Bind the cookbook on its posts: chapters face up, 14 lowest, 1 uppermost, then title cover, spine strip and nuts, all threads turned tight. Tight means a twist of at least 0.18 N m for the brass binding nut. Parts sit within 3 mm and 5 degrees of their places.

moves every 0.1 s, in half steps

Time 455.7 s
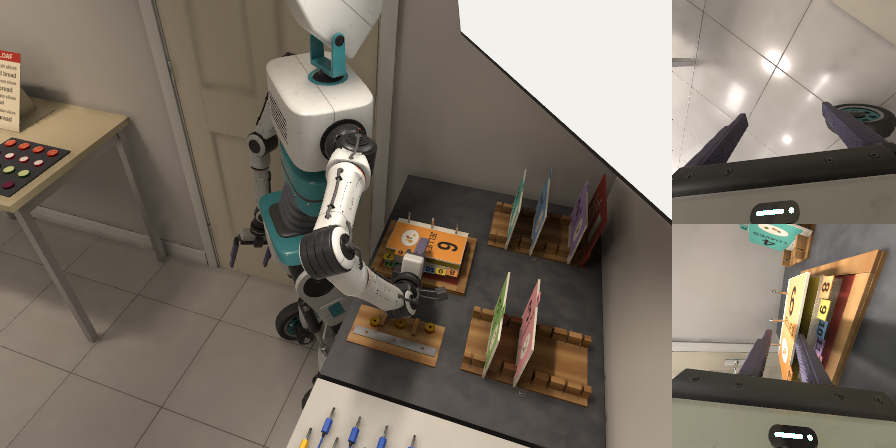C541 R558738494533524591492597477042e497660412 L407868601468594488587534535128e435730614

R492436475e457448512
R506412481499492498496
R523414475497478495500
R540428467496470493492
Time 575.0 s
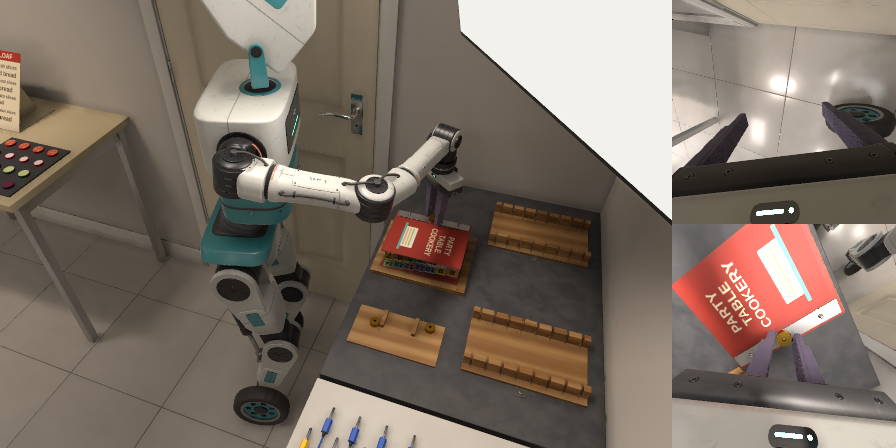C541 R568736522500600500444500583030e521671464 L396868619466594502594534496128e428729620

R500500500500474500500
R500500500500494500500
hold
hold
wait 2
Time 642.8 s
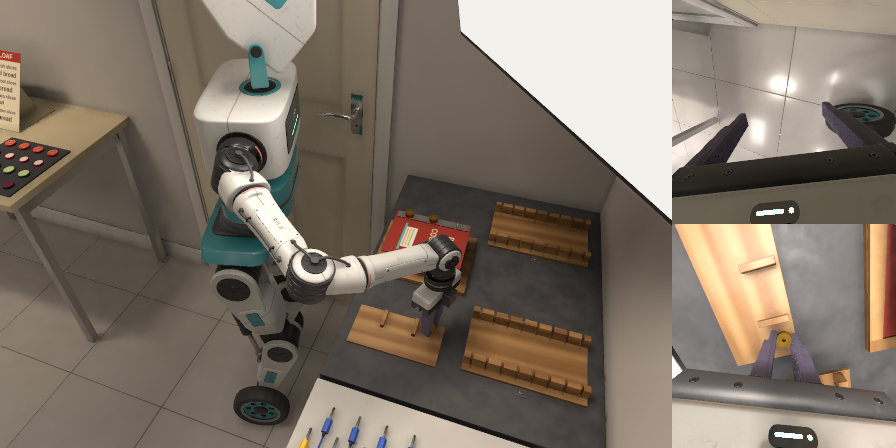C541 R557756441500600500567500574023e489676412 L396868619466594502594534496128e428729620

hold
R500484500
R500454500
R500422500
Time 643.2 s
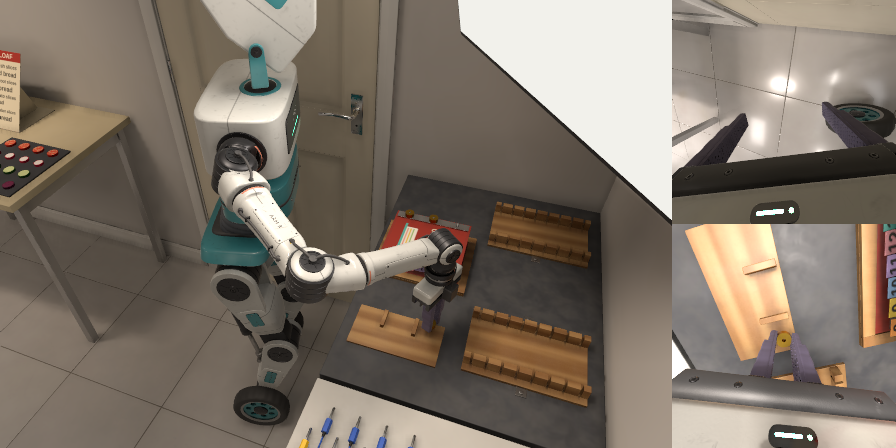C541 R557752441501600500567499574023e488675412 L396868619466594502594534496128e428729620

R500402500
R504398513499496503500
R511402530499488503500
R520420555500476500500
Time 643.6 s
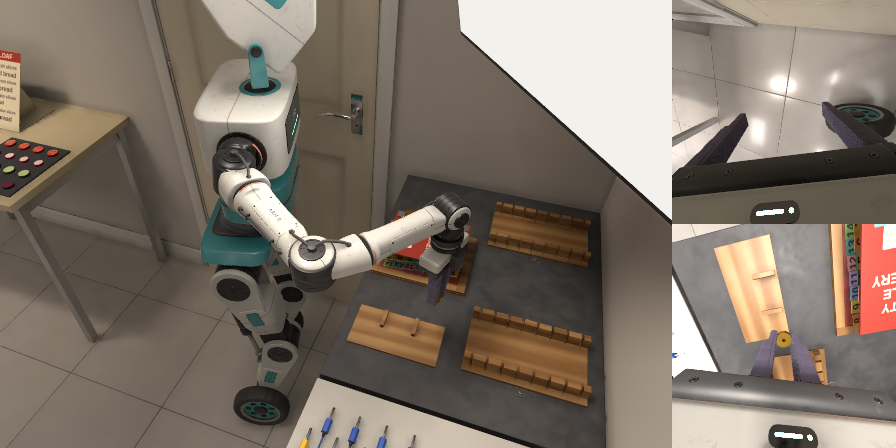C541 R558730444500600500564500577023e491667412 L396868619466594502594534496128e428729620

R530448579500466500500
R535472594500460500500
R536486600500458500500
R537490602500458500500
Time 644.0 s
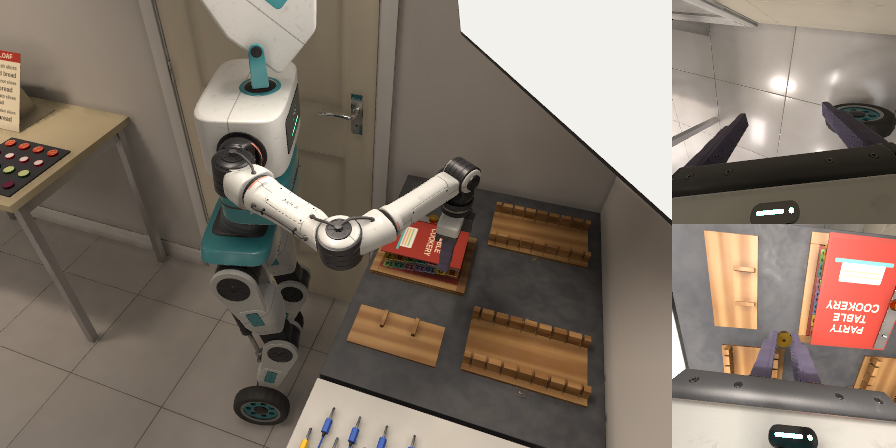C541 R567722466500600500536500593023e503665423 L396868619466594502594534496128e428729620

R537490602500458500500
R539488601501456497500
R539488601501456497500
R536488600500458500500
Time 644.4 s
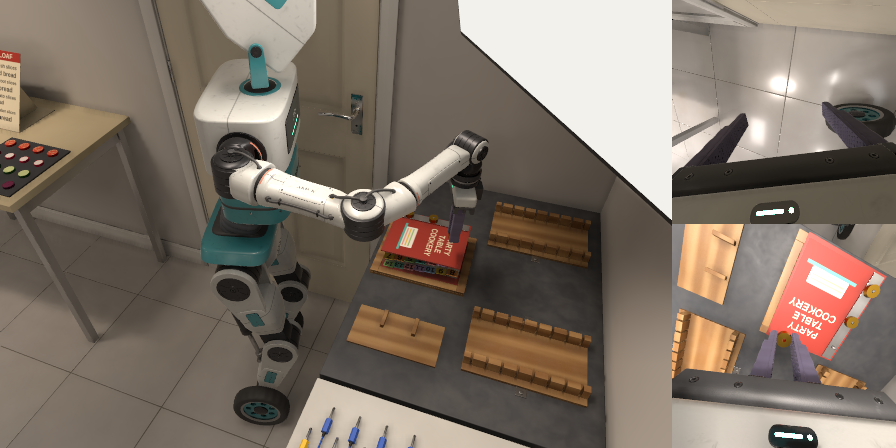C541 R575719489499600500503500600023e515663441 L396868619466594502594534496128e428729620

R537488602500458500500
R537490602501458497500
R538490600501458497500
R533500584501464497500
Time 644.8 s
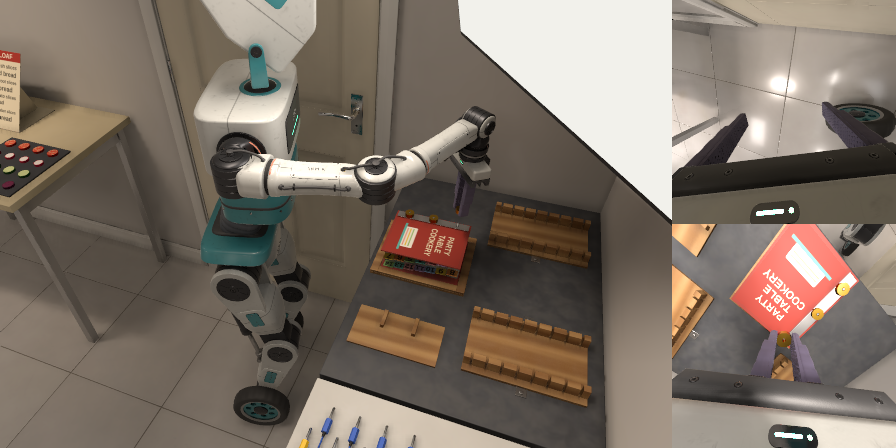C541 R583717511499600500471500596023e521659465 L396868619466594502594534496128e428729620

R523522560499474498500
R513528531499486498500
hold
R501502502502500499500
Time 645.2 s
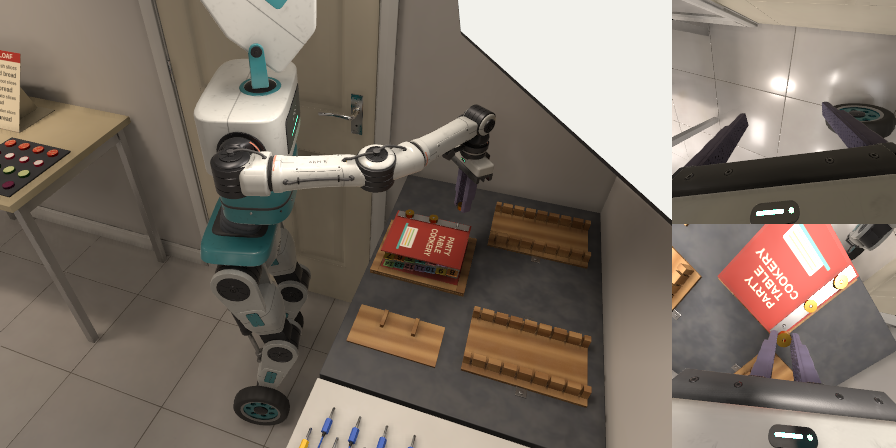C541 R585721517500600499463501593023e522660477 L396868619466594502594534496128e428729620

R500500500
hold
R499512498
R499532498
